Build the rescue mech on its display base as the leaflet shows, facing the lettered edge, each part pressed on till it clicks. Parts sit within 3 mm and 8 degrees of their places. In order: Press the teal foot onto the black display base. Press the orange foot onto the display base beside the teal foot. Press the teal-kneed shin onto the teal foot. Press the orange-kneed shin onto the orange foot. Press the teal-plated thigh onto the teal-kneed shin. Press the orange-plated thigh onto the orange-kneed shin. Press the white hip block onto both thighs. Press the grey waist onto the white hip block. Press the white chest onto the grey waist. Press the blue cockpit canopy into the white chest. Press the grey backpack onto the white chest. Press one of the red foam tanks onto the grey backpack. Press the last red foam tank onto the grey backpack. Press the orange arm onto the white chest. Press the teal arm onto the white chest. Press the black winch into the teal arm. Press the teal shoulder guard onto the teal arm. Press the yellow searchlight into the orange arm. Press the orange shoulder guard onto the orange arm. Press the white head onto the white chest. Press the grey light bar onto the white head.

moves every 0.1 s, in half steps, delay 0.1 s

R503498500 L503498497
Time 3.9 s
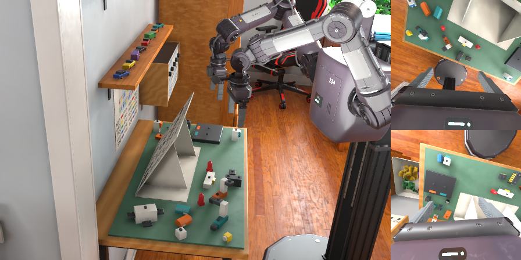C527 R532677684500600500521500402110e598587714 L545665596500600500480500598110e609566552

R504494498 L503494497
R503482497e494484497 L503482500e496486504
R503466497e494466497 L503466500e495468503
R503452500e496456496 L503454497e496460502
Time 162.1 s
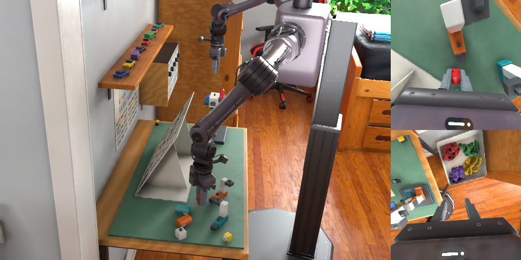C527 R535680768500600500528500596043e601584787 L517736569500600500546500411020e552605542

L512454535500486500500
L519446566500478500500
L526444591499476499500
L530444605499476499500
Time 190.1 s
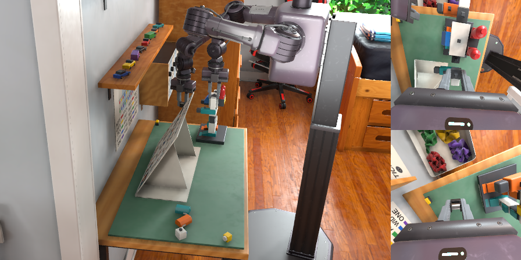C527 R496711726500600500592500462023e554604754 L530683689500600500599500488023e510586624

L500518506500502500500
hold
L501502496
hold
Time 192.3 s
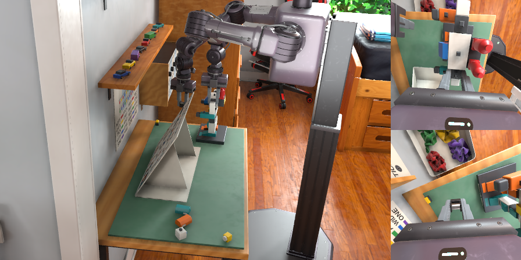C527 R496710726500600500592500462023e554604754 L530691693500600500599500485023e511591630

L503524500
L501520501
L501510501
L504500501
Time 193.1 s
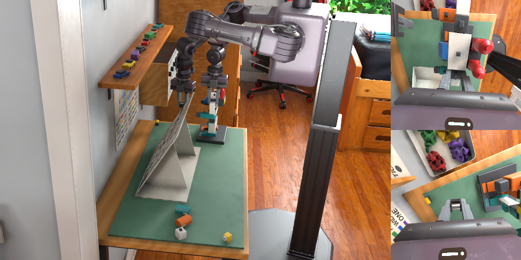C527 R496711726500600500592500462023e554604754 L530691694500600499599500485023e511591630

L503500500503500500513
L503498500
hold
hold
hold
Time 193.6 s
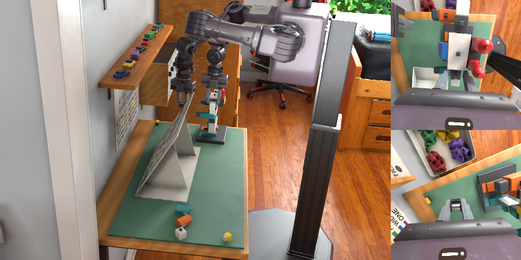C527 R496711726500600500592500462023e554604754 L530691694500600500599500485036e511591630

hold
hold
L501496499
L501486499
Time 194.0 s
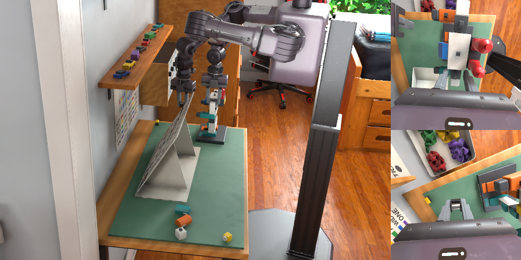C527 R496711726500600500592500462023e554604754 L530691694500600500599500485036e511591630

L501476499500498500500
L501466493500494500500
L500464482500490500500e499476480
L500472455500482500500e500466465
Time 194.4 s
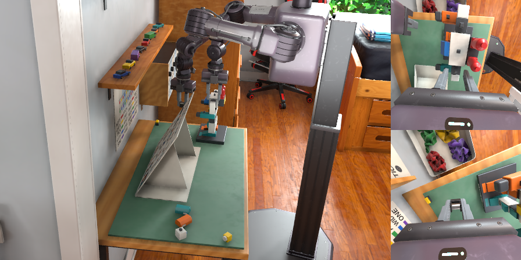C527 R496711726500600500592500462023e554604754 L530685693500600500599500488036e511589628

R503498497500498500500 L499484426500472500508e495468437
R504494496500494500500 L495498401500464500500
R504488493500488500500 L494508387500460500500
R509480481500474500500 L498516380500460500500
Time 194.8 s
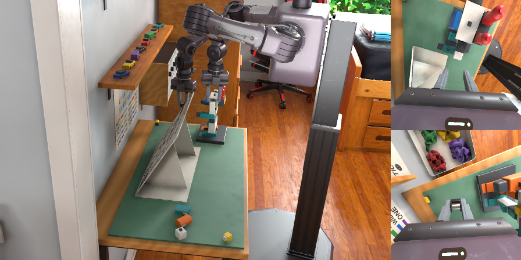C527 R496710726500600500594500465023e554603754 L529683676500600500599500511039e510583614

R514472467500462500500 L501520380500462500500e512514387
R519464452500452500500 L501524380499464499500e524514384
R524456441500444500500 L501526382499466499500e535522381
R526454435500440500500 L501528382500468500500e550526378
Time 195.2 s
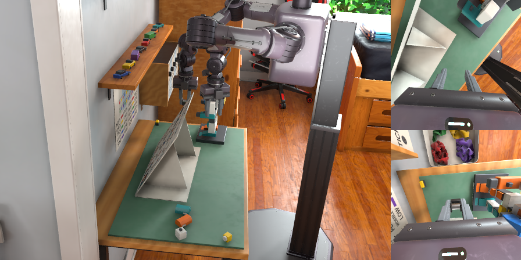C527 R499703717500600500600500496023e554598753 L528688649500600500592500539044e512586588

R526456435500438500500 L502532381500468500500e568536373
R529460438500436500500 L502534381499468501500e588550372
R532462443500436500500 L501534382499470501500e608554380
R538464448500434500500 L498536383500470500500e628544394
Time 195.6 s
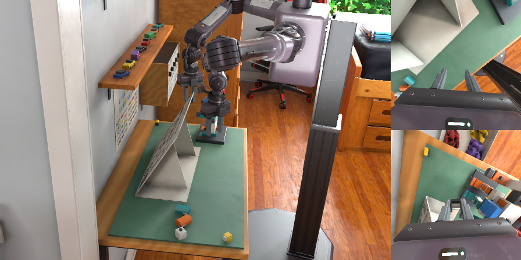C527 R505694703500600500590500543023e552589749 L528695623500600501580500560044e528595559

R543468455499432499500 L495536383499468499500
R549474461499430499500 L490536383497468500500
R549484466500432500500 L485538385499470501500e601510462
R544500475500436500500 L474538388499470501500
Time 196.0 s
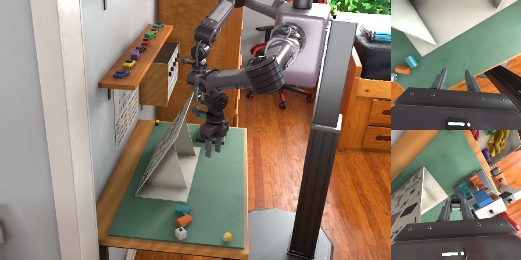C527 R513688694500600500562500579023e552582746 L527703600501600500566499575044e557603539

R536516481500442500500 L466538389499468501500
R522526490499456499500e493500483 L453538396499468501500
R511530497499470499500 L447540401500470500500
R504528501500484500500 L440544411500472500500
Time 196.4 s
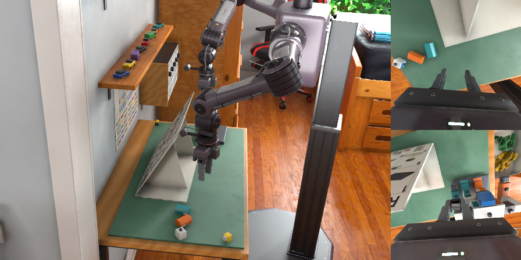C527 R521692689501600500520500598023e552579742 L518713572500600500544500590044e569602536

R504522501 L439548424499474501500
L452552446499478501500
L470550468499486501500
L486540485499494501500
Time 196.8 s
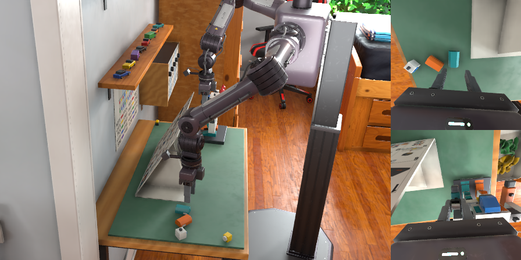C527 R521696689500600500516500599023e551581741 L506725557501600500527500596044e558603539

L497526497
L503512503
R501500501
hold
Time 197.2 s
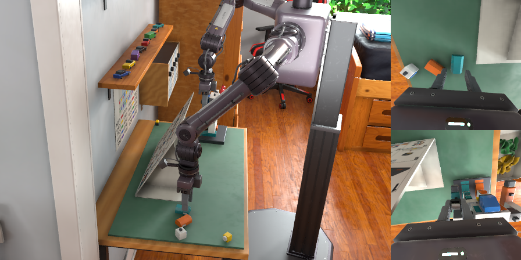C527 R521696689500600500516500599023e551581741 L505730556500600500525500597044e552604541

hold
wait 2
L501496501
R503498503 L502496504
hold
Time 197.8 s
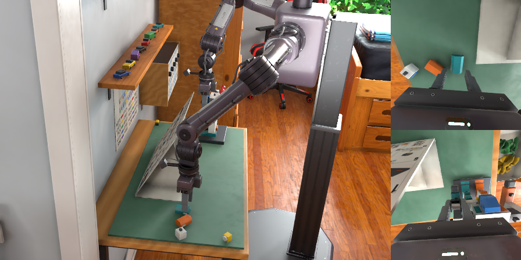C527 R521696689500600500516500599023e551581741 L505730556500600500525500597044e552604541

hold
hold
R501504501 L497500503500498500500
R500510503499498501500 L492502503
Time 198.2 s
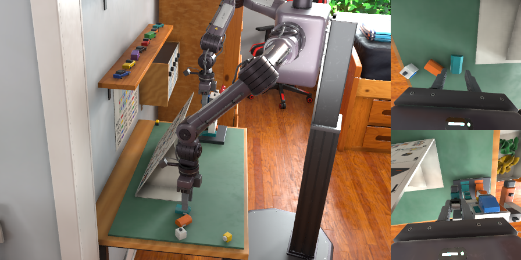C527 R521696689500600500516500599023e551581741 L505730556500600500525500597044e552604541

R500514503 L485510505
R501516501 L481520510e466516520
R501520501 L483526507
R504522501 L489524503500500500494
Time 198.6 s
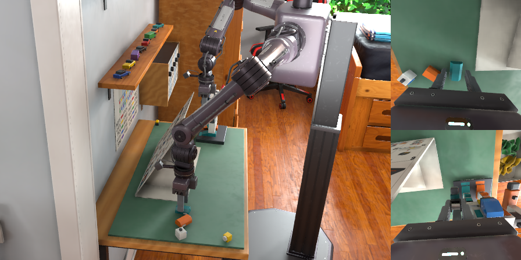C527 R520699689500600500515500599023e550583741 L501734558500600500525500597044e548605544

R504520501 L492516503
R503520503 L500510503
R503518503 L501504501
R503516503500500500500
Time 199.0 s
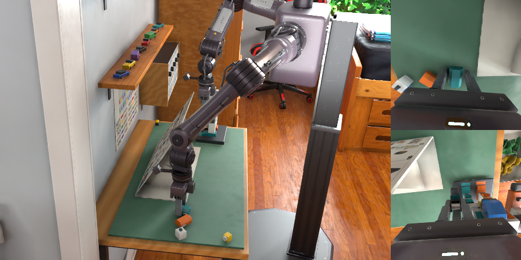C527 R520701689500600500515500599023e549585741 L499737558500600500525500597038e543607546

R503506503 L499498501500500500494
R504496501
R503496503 L500498503500500500494
R503498503
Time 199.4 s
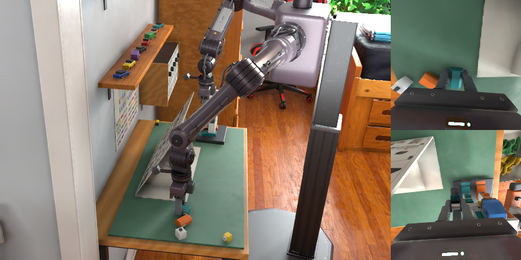C527 R520701689500600500515500599023e550585741 L499738558500600500525500597032e543608546

L504496501500500500494
hold
hold
L501498501
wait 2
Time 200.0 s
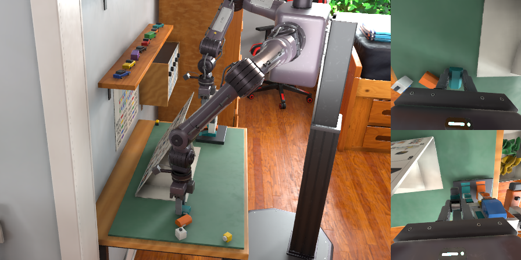C527 R520701689500600500515500599023e550585741 L499737558500600500525500597031e543608546

R503498503500500500512 L501484501
L501468501
L504444501500502500500
R503498500 L509426502500504500500
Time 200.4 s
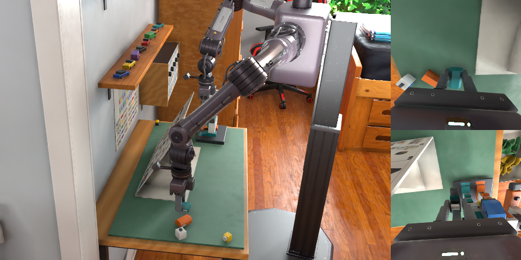C527 R520701690500600500515500599035e550585741 L499733558501600500525500597031e545606545

L517416508500508500500
L529414513500514500500
L550416526500522500500
R501496501 L569424543500528500500
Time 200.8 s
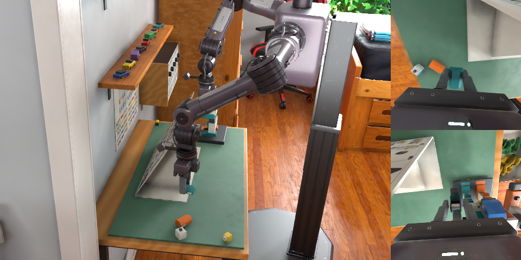C527 R520700689500600500515500599035e550585741 L502717560500600500531500595031e558602539

R503488503 L577440564499532499500
R503474503 L579458582500534497500e535500494
R502452504 L570470598501534499500e508504497
R502432510 L554474608500532500500e472504504
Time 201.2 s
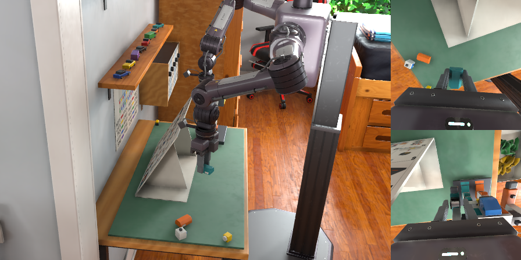C527 R521696690500600500515500599035e550583742 L519703575500600500555500584031e572600536

R507426531 L541476615499530499500e431508516
R513434555 L528476622501528499500
R521450584e551458560 L517474625501526499500
R533468607 L512474624500524500500
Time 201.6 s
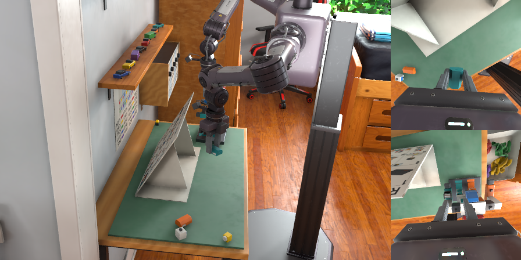C527 R522681698500600500515500599035e557573749 L527698601500600500572500569031e560602538

R546486614 L508474626500524500500
R558502612e576514589 L507474627500526500500
R570516601e581544595 L504474627501526499500e380474621
R581526592e590566594 L501472625501526499500e398448634
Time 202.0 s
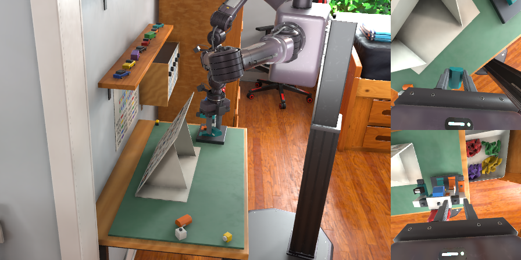C527 R532680723500600500515500599035e573570768 L528692629500600500584500554031e530602556

R588534585e599568581 L501470622500528500500e420440640
R591540579e608570565 L505470620501530501500e442450639
R592546574e616572553 L506468619501532501500e465450635
R590550570e621568536 L505468617500534500500e478458629
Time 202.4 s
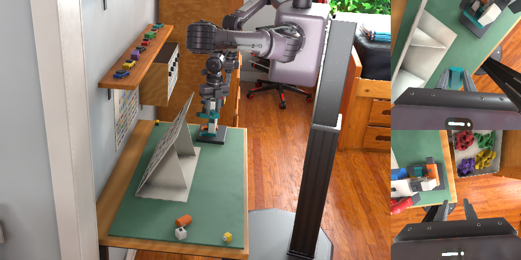C527 R551688741500600499515501599035e596585786 L528686656500600500594500535031e512591586

R583556564e614562519 L506470616500536500500e491474621
R572558557e602554506 L507472611503538500500e503480610
R555554544e575536500 L508478599503538500500
R537548528e541520496 L509488583500536500500
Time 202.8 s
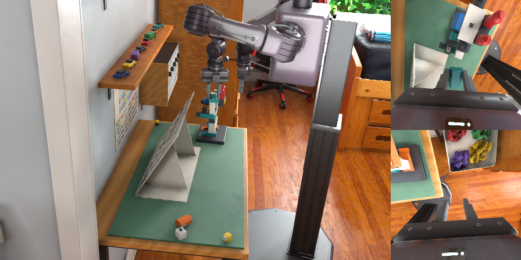C527 R568701756500600500515500599035e622599791 L529680682500600500600500507031e509583613

R519538512e511512499 L506500559500532500500
R506524503 L503510535503526500500
R501510499 L502516513503514500500
L501518501
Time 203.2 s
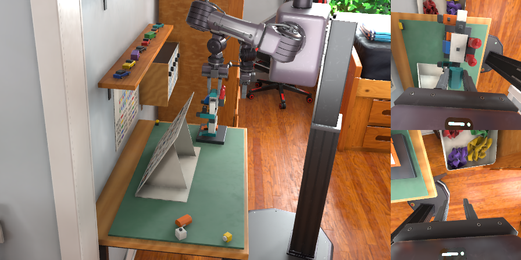C527 R572708759500600500515500599035e627602791 L530680694500600500599500485031e512582627

L503512497500502500500
hold
hold
L500498497
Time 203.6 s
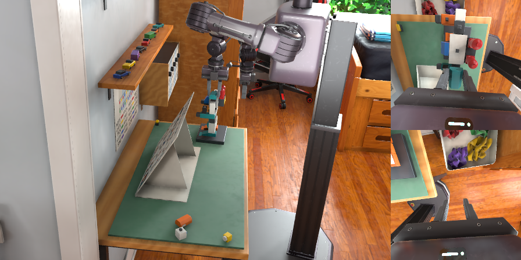C527 R572708759500600500515500599035e628602791 L530683694500600500599500484031e512584628

hold
hold
R500498494 L501498496
R498498493 L501500493
R500498494
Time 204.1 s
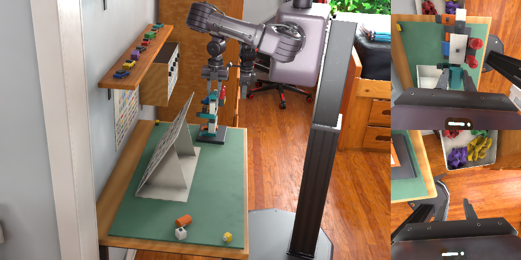C527 R572708758500600500515500599035e627602791 L530683693500600500599500484031e512584628

hold
hold
L503504500
L501510501
